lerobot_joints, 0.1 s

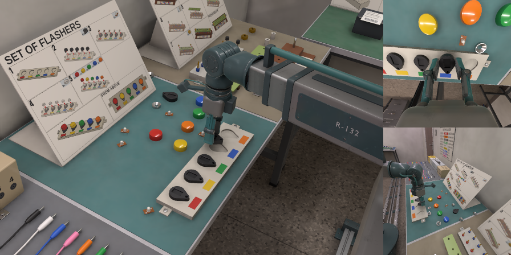R joints 16 84 38 30 0 -84 -23, 556 -144 52, 0 0 -100, 13 -99 0, 37. Torso joints 623. Camera 213 649 771, 35 -69 -63, -86 -50 6
{"j1.pos": 15.9, "j2.pos": 84.3, "j3.pos": 38.4, "j4.pos": 29.6, "j5.pos": 0.1, "j6.pos": -84.2, "j7.pos": -23.2, "grip.pos": 38, "t1.pos": 623.4}

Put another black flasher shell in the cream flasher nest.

{"j1.pos": 16.5, "j2.pos": 83.6, "j3.pos": 31.6, "j4.pos": 22.8, "j5.pos": 0.1, "j6.pos": -83.8, "j7.pos": -17.0, "grip.pos": 28, "t1.pos": 623.4}
